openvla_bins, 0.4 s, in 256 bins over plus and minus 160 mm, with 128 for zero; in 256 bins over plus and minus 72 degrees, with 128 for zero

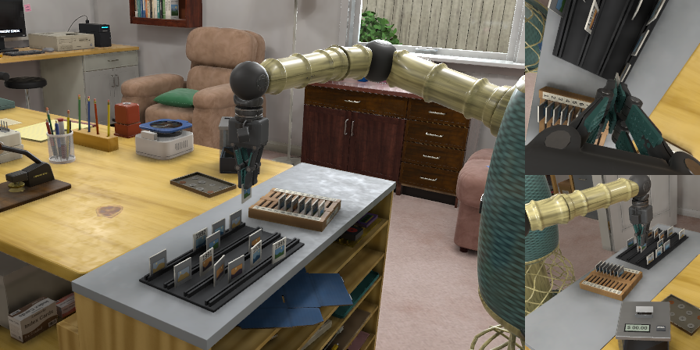R -34 10 1259, -2 95 32, -91 -15 39, 2. Camera 550, 3 -95 -32

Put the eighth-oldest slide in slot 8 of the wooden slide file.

173 113 196 128 126 127 0
